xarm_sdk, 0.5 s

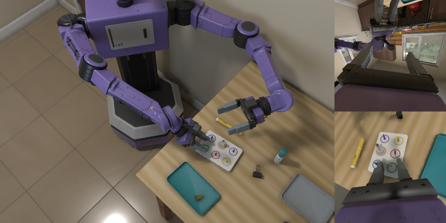R 636 213 852, 28 65 -71, 91 -41 0, 37. L 621 285 995, 11 -98 -16, 96 7 26, 94. Camera 1095 25 1963, -49 6 -87, 17 98 -3
right.set_servo_cartesian([635.8, 213.4, 852.3, -179.6, -45.0, 65.8])
right.set_gripper_position(335)
left.set_servo_cartesian([621.3, 284.9, 995.3, 122.3, 72.0, 37.7])
left.set_gripper_position(850)

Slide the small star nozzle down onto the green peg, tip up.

right.set_servo_cartesian([606.1, 146.2, 914.0, -179.9, -45.1, 66.4])
right.set_gripper_position(850)
left.set_servo_cartesian([621.0, 284.3, 995.6, 122.3, 72.0, 37.6])
